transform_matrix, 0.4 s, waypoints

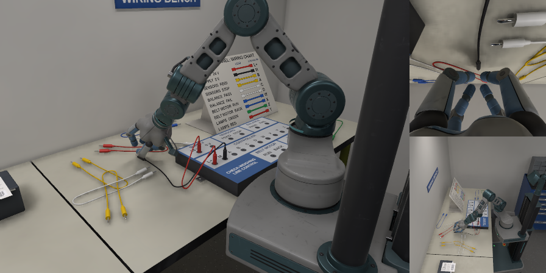R 610 -34 874, 69 -10 -72, 61 62 49, 22, tips 0 -21 157, 21 0 158, 0 20 157, -20 0 157. Base. Camera -93 601 1317, 53 -75 -41, -82 -58 0
matrix: -0.394 0.609 0.689 0.610 0.778 0.620 -0.104 -0.034 -0.490 0.494 -0.718 0.874; gripper: 0.022; thumb: 0.000 -0.021 0.157; index: 0.021 0.000 0.158; middle: 0.000 0.020 0.157; ring: -0.020 0.000 0.157
base: 0.000 0.000 0.000

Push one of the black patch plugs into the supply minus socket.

matrix: -0.348 0.549 0.760 0.610 0.764 0.636 -0.109 -0.034 -0.543 0.543 -0.640 0.842; thumb: 0.000 -0.021 0.158; middle: 0.000 0.021 0.157; ring: -0.021 0.000 0.157
